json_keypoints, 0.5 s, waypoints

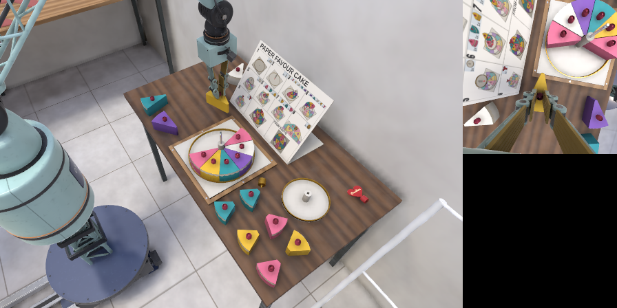R 745 5 142, 1 1 -100, -100 -5 -1, 18. Base. Camera 265 -797 971, 33 49 -80, 83 -56 0
{"arm": {"points": [744.8, 4.4, 262.2, 764.2, 6.4, 142.3, 726.6, 4.6, 142.1]}, "base": [0.0, 0.0, 0.000]}

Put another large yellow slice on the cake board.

{"arm": {"points": [715.1, -93.3, 274.9, 727.5, -103.2, 154.8, 701.9, -83.4, 154.9]}, "base": [-0.2, 0.0, 0.000]}
